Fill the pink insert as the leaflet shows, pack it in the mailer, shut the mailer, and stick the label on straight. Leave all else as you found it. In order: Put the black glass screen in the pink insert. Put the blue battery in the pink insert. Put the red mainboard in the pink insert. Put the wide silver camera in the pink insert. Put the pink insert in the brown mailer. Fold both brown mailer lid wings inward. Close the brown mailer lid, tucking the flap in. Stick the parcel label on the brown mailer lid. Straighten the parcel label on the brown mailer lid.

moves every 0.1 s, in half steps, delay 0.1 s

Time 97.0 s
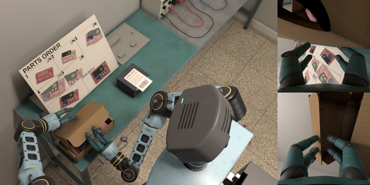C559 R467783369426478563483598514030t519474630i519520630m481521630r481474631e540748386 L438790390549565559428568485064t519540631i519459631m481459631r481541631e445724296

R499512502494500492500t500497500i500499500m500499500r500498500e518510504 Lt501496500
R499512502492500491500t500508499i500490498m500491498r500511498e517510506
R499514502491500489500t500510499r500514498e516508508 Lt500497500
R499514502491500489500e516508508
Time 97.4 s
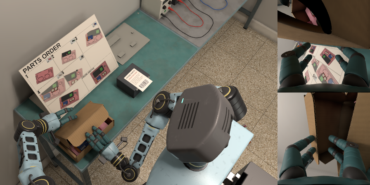C559 R467785370425484564488599511025t519474630i519516629m481517629r481474630e542750386 L438790390549565559428568485064t519540631i519459631m481459631r481541631e445724296

R501512503486500485500e517504512 L509498499502502501500
R504512499481500476500t500504500i500498500m500498500r500507499 L510498497505508504500t500497500
R504510499474500470500i500498500m500498500r500507499 L513500494509512510500
R507510498470500464500t500503500 L513500492511516512500t500498500
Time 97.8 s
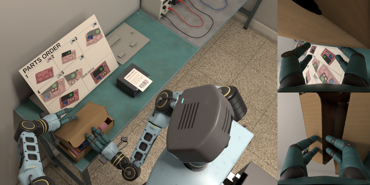C559 R467787369424498565498600502018t519478630i519512629m481513629r481478630e545750389 L439790390549564559427567488064t519540631i519459631m481459631r481541631e445724295

R507510498468500464500t500505499i500501500m500501500r500509498 L513500492512516515500
R507510498469500462500t500503500i500504501m500503501r500505500 L513500492514518515500
R508510496469500462500t500501500i500506501m500505501r500502500 L513502492514518515500
R508508496467500461500t500499501i500506501m500505501r500498501 L512502489514518515500
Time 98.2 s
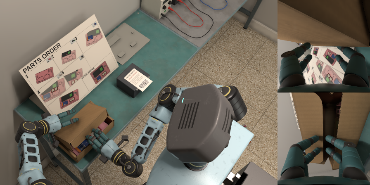C559 R468789369426524563519597485016t518482629i519514629m481515629r481484629e547748394 L440790389549564559421561500064t519540631i519459631m481459631r481541631e444725293

R508510496466500463500t500494502i500509502m500509502r500493502 L512504489513518517500
R508512496466500463500 L511504487513520517500t500499500
R509520492470500464500t500492502m500508502r500493502 L513506486512520519500
R511528491473500468500t500492502i500509502m500510502r500493501 L512510485512520519500t500502500
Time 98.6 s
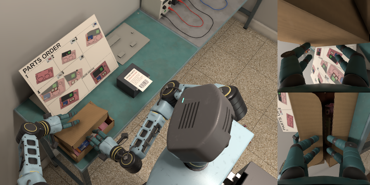C559 R469791367433549557537587468018t518480630i519515629m481515629r481480630e549747397 L441789388549564559417554511063t519539631i519459631m481459631r481541631e444725291

R511536491479500476500i500512503m500513503r500493501 L512510485513520517500
R511542493487500483500t500493502i500514504m500515504 L509510486511518517500t500502500
R508530494i500504501m500504501r500495501 L508506490510514514500
R505520498i500499500m500499500 Lt500501500
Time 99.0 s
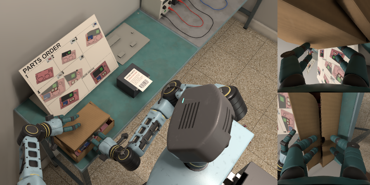C559 R471797366440561552546580461034t518475632i519526632m481526632r481475631e550748397 L442790386549564559414546522066t519541631i519458631m481459631r481541631e444726289

Rm500497499
R499504502498500499500t501497500r500499500 L503504497501504503500
Rt501498500 Li500501500
Rm500499500
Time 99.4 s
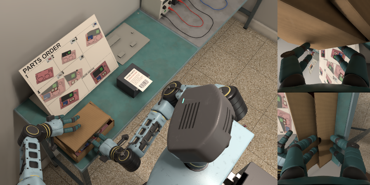C559 R472799365440561551547579461033t519475632i519524632m481524631r481475631e550749396 L442790386549564559414544524067t519542631i519458631m481459631r481541631e444726289

Rt500499499r500500501 L503502497i500502500
R499498502 Lt500499500
R502496501t500499499r500501500 L504504495504506506500
R504494499t500499500 L505504491509512511500
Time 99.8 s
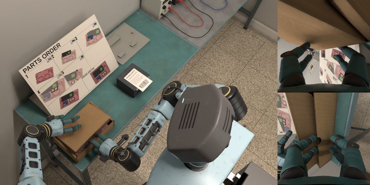C559 R472799365440562551547579460032t519476630i519524632m481523631r481477631e550749396 L442790386550564559414544525067t519542631i519458631m481459631r481541631e444726289

R506492496t500500501 L506506489512516515500
R509488492 L506508487513518517500i500503500
R513482487 L506510487513518517500e498500493
R518478485t499498501 L505510487514520520500
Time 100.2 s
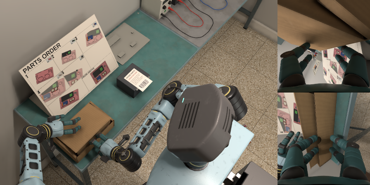C559 R473797364440562551547579460029t519478631i519524632m481523631r481478631e551749396 L443791385550564559413536534066t519541631i519458631m481459631r481541631e443727287

R524474481t499497501r500497501 L505510487514520520500
R529470478t500499500r500499500 L506508487514520520500
R527472477t500501500e497498501 L506508487513518517500
R524478481 L506508489513516517500i500503501
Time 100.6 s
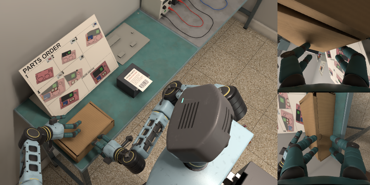C559 R477793361440562551547579460031t518476631i519524631m481523631r481476631e551749397 L444792383550564559414525545066t519541631i519459631m481459631r481541631e443727286

R515486488 L503506491509512511500
hold
hold
hold
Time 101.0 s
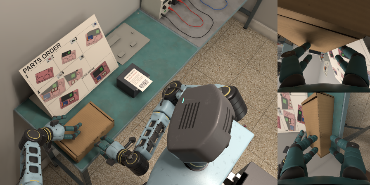C559 R479791360440562551547579460030t518477631i519524631m481523631r481477631e551749397 L444792383550564559416520550066t519541631i519459632m481459631r481541631e443727285

L501506496
Li500502500
hold
R511498510501500503500t500505500i500494500m500495500r500505500 L501498498i500505500m500505500r500495500
R529496531503500503500 L498482499t500501500
R556492559506500506500 L492462497499502508500m500505500r500495500
R578488586508500509500t500505499i500493498m500494499r500506499 L490438492496502518500i500504500m500505500r500495500
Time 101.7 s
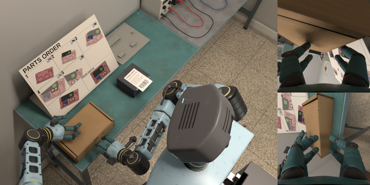C559 R481791362439561552546580461022t518481631i519519632m481520631r481480631e554748400 L443791383550564558416519550063t519542631i519462632m481463631r481538631e442726284

R595486605509500511500t500501500i500499500m500499500r500501500 L488426485491502526500i500505500m500505500r500495500
R605486614511500512500 L489420477483504537500i500505500m500505500r500495500e467414474
R608486617511500512500t500498500 L489426475478508541500i500505500m500505500r500495500e472408490
R607486619513500513500 L488436479471510541500i500505500m500505500r500495500
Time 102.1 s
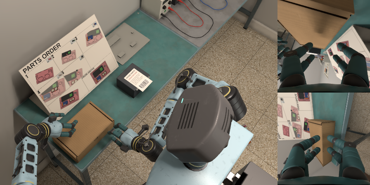C559 R495789378436555554542584465018t518483631i519517631m481517631r481482631e572740414 L441780380540574554414510551059t519542631i519467632m481468631r481533631e437715280

R607486619513500513500i500501500 L488452485466512539500i500505500m500505500r500495500
R605484619513500513500e637404538 L488464492460514537500i500506500m500505500r500495500
R606484617511500512500 L489474496458514536500i500506500m500505500r500495500
R606484617511500512500 L490480499456514536500i500506500m500505500r500495500
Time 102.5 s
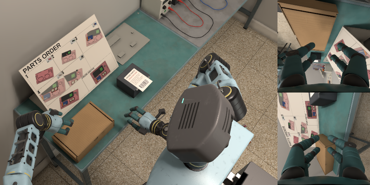C559 R511786397432546556536589471020t518482631i519518631m481518631r481482631e594726421 L439773378526589537417501555054t519542631i519472632m481473631r481527631e436704285

R606486617511500512500 L490482499456514536500i500506500m500505500r500495500
R603486613511500512500 L492484499457514534500i500506500m500505500r500495500
R595486600509500511500 L492486499460514531500i500506500m500505500r500495500e534470579
R579488584509500510500 L494488500466512526500i500506500m500505500r500495500e534474569
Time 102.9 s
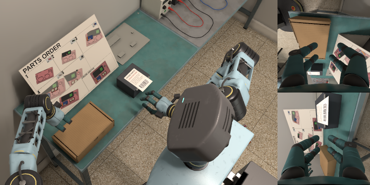C559 R528784416429539559530592475020t518482631i519518631m481518631r481482631e614710417 L436771377510599514421500561047t519542631i519479632m481479631r481522631e440698297

R556492557 L494492500476508519500i500506500m500505500r500495500
R531496532 L496494499485504512500i500506500m500505500r500495500
L499498497494502506500i500506500m500505500r500495500
Li500506500m500505500r500495500
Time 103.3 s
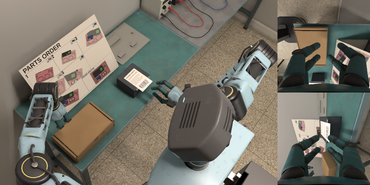C559 R536783426427534559527594478020t518482631i519518631m481518631r481482631e620705414 L435770377501600500424500565040t519542631i519485632m481484631r481516631e443695303

R501498498 Li500506500m500505500r500495500
Li500506500m500505500r500495500
Li500506500m500505500r500495500
Lm500505500r500495500
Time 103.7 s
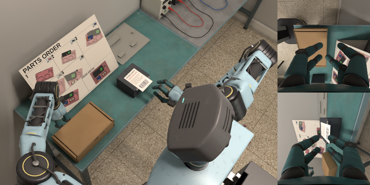C559 R537783426427534560527594478020t518482631i519518631m481518631r481482631e620705414 L435770377500600500424500565034t519542631i519492632m481490631r481511631e443695303

L499498496i500503499m500505500r500495500
L500500494t500497500i500505498m500504499r500496499
Lt500490499i500514493m500512494r500488494
L499500496t500495500i500501500m500503500r500497500
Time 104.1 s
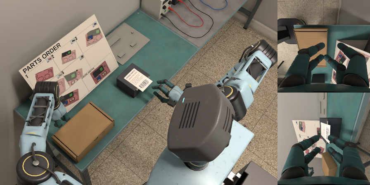C559 R537783426428534560527594478020t518482631i519518631m481518631r481482631e620705414 L435770377500600500424500565027t519541631i519497631m481493631r481507631e443695303

Lt500495500i500497501m500502500
Lt500495500
hold
Lt500495500i500498501r500497499
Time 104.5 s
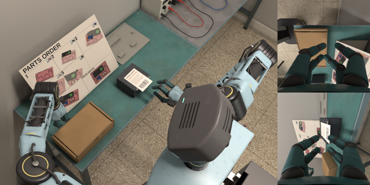C559 R537783426428534560527594478020t518482631i519518631m481518631r481482631e620705414 L435770377500600500424500565019t519533631i519497630m481493632r481507632e443695303

Lt500495500
Lt500495500
Lt500495500
Lt500495500
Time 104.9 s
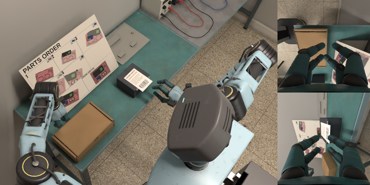C559 R537783426428534560527594478020t518482631i519518631m481518631r481482631e620705414 L435770377500600500424500565015t519527631i519496631m481493632r481507632e443695303

Lt500495500
Lt500495500
Lt500495500
Lt500495500
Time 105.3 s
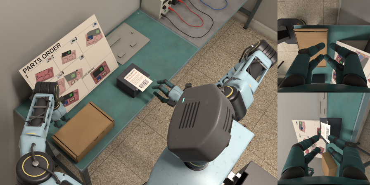C559 R537783426428534560527594478020t518482631i519518631m481518631r481482631e620705414 L435770377500600500424500565009t519521631i519496631m481493632r481507632e443695303

Lt500495500
Lt500495500
Lt500495500
R497510503502500505500 Lt500495500
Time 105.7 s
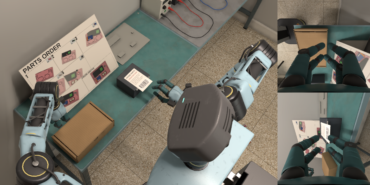C559 R537783426428534560527594478020t518482631i519518631m481518631r481482631e620705414 L435770377500600500424500565003t519515631i519496631m481493632r481507632e443695303

R487534513511500512500 Lt500495500
R475552523515500518500 Lt500495500
R462556531515498518500 Lt500495500
R456546536510500514500 Lt500495500
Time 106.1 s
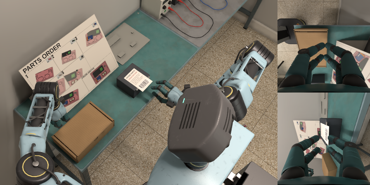C559 R534788429425526561521596483020t518482631i519518631m481518631r481482631e612713418 L435770377500600500424500565000t519510631i519495631m481493632r481507632e443695303

R454530537506500508500 Lt500498499i500504499m500505498r500494498
R460516531 Lt500497498i500507497m500508496r500492496
R473506518 Lt500497498i500507497m500508497
Lr500493497
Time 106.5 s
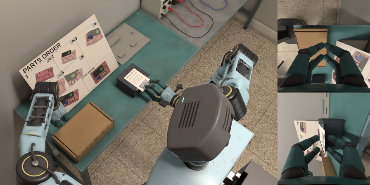C559 R527793435424520562516598487020t518482631i519518631m481518631r481482631e606718420 L435770377500600500424500565000t519508631i519496631m481494632r481506632e443695303

hold
hold
Lm500507497
Rt500505500i500495500m500496500r500504500 Lm500506497r500494497
Li500505498
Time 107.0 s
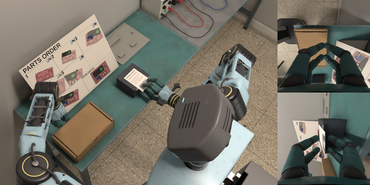C559 R526793435424521562516598487020t518482631i519518631m481518631r481482631e606718420 L435770377500600500424500565000t519508631i519496631m481494632r481506632e443695303

Rt500505500i500494500m500495500r500505500 Lt500497499
Rt500505500i500494500m500495500r500505500
Rt500505500i500494500m500495500r500505500 Li500504497
Rt500505500i500494500m500495500r500505500 Lm500505497
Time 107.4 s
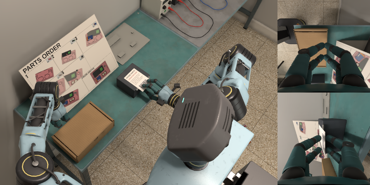C559 R526793435424521562516598487007t518488631i519511631m481512631r481487631e606718420 L435770377500600500424500565000t519508631i519496631m481494632r481506632e443695303

Rt500505500i500494500m500495500r500505500 Lr500495497
Rt500505500m500495500r500505500
Rt500501500m500495500r500505500
R501492498501500498500t500504498i500493497m500496498r500504498 Lt500498499
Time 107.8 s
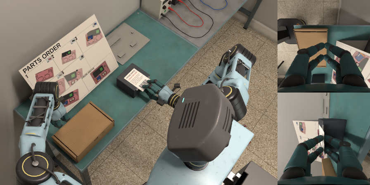C559 R526793435424521562516598487000t518493632i519507632m481507631r481492631e606718420 L435770377500600500424500565000t519508631i519495631m481494631r481506631e443695303

R501484498499500497500t500511494i500481490m500484492r500515492
R501474498t500518489i500472481m500475483r500525483
R501466498498500495500t500520488i500470479m500472481r500528481 Li500504498m500504498
R501454496496500494500m500474482r500527482
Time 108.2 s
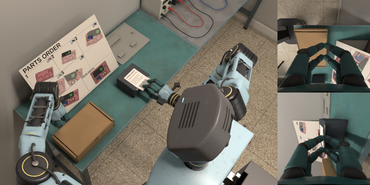C559 R526791435424522562517598486000t518494630i519505631m481505630r481494630e608716419 L435770377500600500424500565000t519508631i519495631m481494631r481506631e443695303

R501442496494500492500 Lr500496498
R501430498492500491500
R499422497491500490500
R499420497491498490500
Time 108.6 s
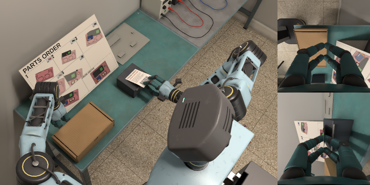C559 R526782435426528561522596483000t518494630i519505631m481505630r481495630e616708417 L435770377500600500424500565000t519508631i519495631m481494631r481506631e443695303

R499426496492498491500
R501446496
Lm500504498
hold
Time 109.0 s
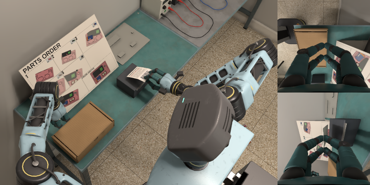C559 R526772435427534559527594479000t518494630i519505631m481505630r481495630e622701413 L435770377500600500424500565000t519508631i519495631m481494631r481506631e443695303

hold
R499498497
Lt500499499
R488498485 L501502496
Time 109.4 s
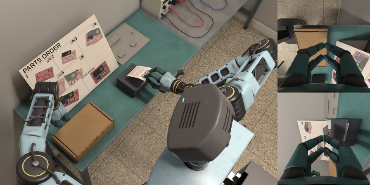C559 R526771435427534559527594479000t518494630i519505631m481505630r481495630e622701413 L435770377500600500424500565000t519508631i519495631m481494631r481506631e443695303

R466500463 L501510496
R435502436500502500500 L501518496t500498499
R409504408e397568554 L503528499m500503498r500497498
R388506388e362582558 L506530502
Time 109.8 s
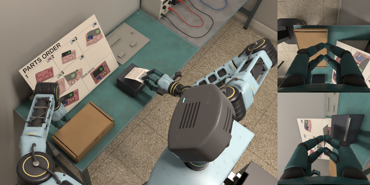C559 R520771430427534560526594479000t518494630i519505631m481505630r481495630e615707417 L435772377500600500424500565000t519509630i519495630m481494631r481506631e443697303

R379506378e337588550 L511532506
R376506375e321594528 L516528510
R376506373500502500500e317596503 L520524511
R377504371500502500500e319592478 L519518513
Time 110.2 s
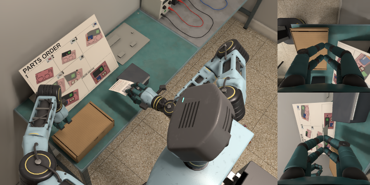C559 R501773412428534560526594479000t518494630i519505631m481505630r481495630e588722424 L437777378500600500424500565000t519508630i519495630m481493630r481507630e445699306

R377504371e325584457 L520516511
R375504371 L520514511
R375504371 L520514511
R383508378498500499500 L521512513
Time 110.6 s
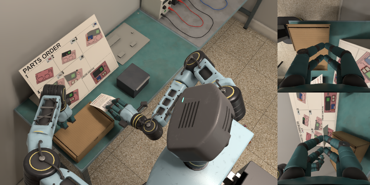C559 R481774392428534561526594479000t518494630i519505631m481505630r481495630e561735415 L440780381500600500424500565000t519508630i519495630m481493630r481507630e446701308

R397520395496500499500 L521512513
R422534420496500494500 L521512513
R453548452492500491500 L521512513
R481554476487500487500 L523512514
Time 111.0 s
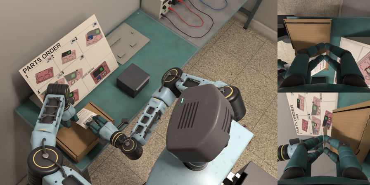C559 R465777376430536562527593477000t518494630i519505631m481505630r481495630e547741402 L442782383500600500424500565000t519508630i519495630m481493630r481507630e449703311

R499552489482498483500 L523510514
R509548492480498478500 L521510513
R513542492477498475500 L517508512
R513536492481500476500 L514508509
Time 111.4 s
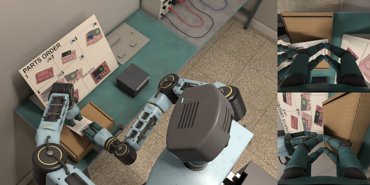C559 R465786374433547558536588469000t518494630i519505631m481505630r481495630e547743401 L446784385500600500424500565000t519508630i519495630m481493630r481507630e451704313

R509524492486500485500
Li500503499
hold
hold
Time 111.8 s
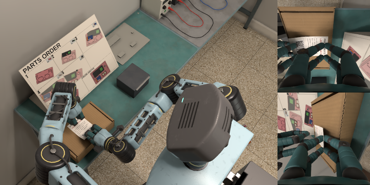C559 R466790373438557554543582463000t518494630i519505631m481505630r481495630e548744401 L447785387500600500424500565000t519508630i519495630m481493630r481507630e451705314

hold
hold
hold
Rt500518490i500471479 L508512496
L512526496
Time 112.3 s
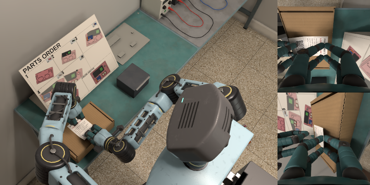C559 R466790373438557554543582463000t518494630i519505631m481505630r481495630e548744401 L447785387500600500424500565000t519508630i519495631m481493630r481507630e451705314

L516536495
L516538495
L514534496
L510528497
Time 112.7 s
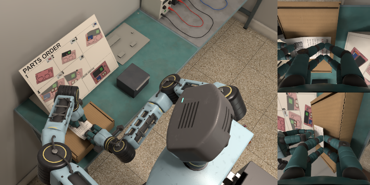C559 R466790373438557554543582463000t518494630i519505631m481505630r481495630e548744401 L449791386500600500424500565000t519508630i519495631m481493630r481507630e452708315

L505518498i500504498
hold
Lt500495498i500507497m500508497r500492497
Lt500489496i500516492m500516492r500483492
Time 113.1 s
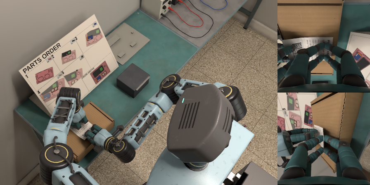C559 R466790373438557554543582463000t518494630i519504631m481505630r481495630e548743401 L450792386500600500424500565000t519508630i519496630m481494630r481506630e453709315

Lt500498501i500499501m500500501r500500501
Lr500500501
R500498500497500497500t500509495i500484491m500486492r500514492 Lt500498501m500500501
R499496502492500491500t500501500i500501500m500500499r500501500 L501508498t500496497i500508496m500507496r500493496
R496494505489500488500t500498500i500502500m500502500r500498500 Lt500490494i500518491m500517491r500483491
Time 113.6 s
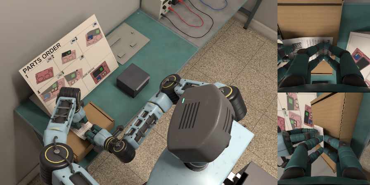C559 R466790373438558554544582462000t518494630i519505631m481505630r481494630e548743401 L450792386499600500424499565000t519507631i519494631m481493631r481507631e453709315

R494492506488500485500t500496500i500504500m500504500r500496500 Lt500485491i500524485m500523486r500477486
R494492506486500485500t500489500i500512500m500510500r500489500 L501508498t500486493i500523487m500522487
R494492506486500485500t500489500i500514499m500512500r500488500 Lt500486493r500477487
R497492501487500487500t500493501i500514500m500508501r500492501 Li500523487
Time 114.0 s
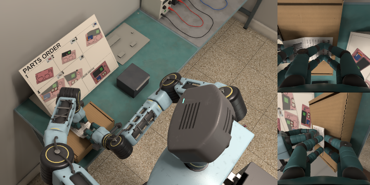C559 R465789374443566549550575457008t518487630i519512631m481512630r481488630e547742402 L450793386500600500424500565000t519506630i519496630m481495630r481505630e453709315

R506494494492500491500i500510499
R518496485
R524496479 L501508496
R530496474i500502500e500500500
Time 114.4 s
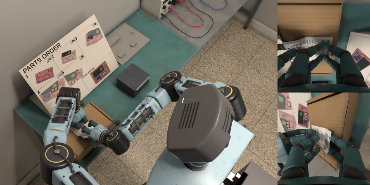C559 R465789373446570546553571454023t518482631i519522631m481519631r481482631e548742403 L449793386500600500424500565000t519506630i519496630m481494630r481504630e453709315

R530494474i500501500
R524496479i500499500
R516496484i500496500m500499499
Ri500495500 Lm500522487
